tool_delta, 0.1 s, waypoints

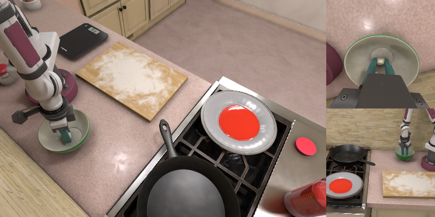R -292 588 290, -14 99 -2, 36 4 -93, 23. Camera 610, 2 83 56, 100 -3 0

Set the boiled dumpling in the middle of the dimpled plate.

R500500500500500500498
